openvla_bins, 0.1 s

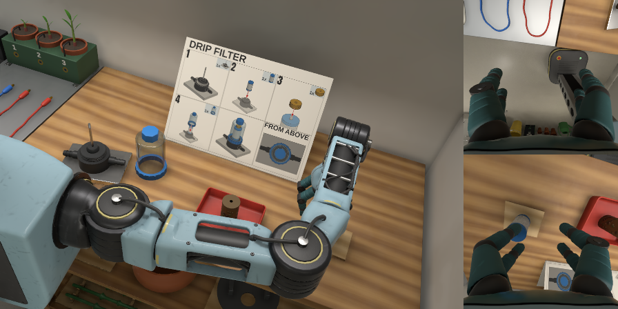R 202 123 1011, -12 71 69, -99 -17 0, 56, tips 18 -36 131, 19 36 131, -19 36 131, -19 -36 131. L -681 -102 952, -11 71 69, 97 23 -9, 112, tips 19 66 131, 19 -66 131, -19 -66 131, -19 66 131. Base. Camera 896, 11 -71 -69

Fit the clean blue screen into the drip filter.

136 129 128 128 132 131 129 128 128 128 128 128 128 128 128 128 128 128 128 128 128 128 128 128 128 255 128 128 128 128 128 128 128 128 128 128 128 128 128 128 128
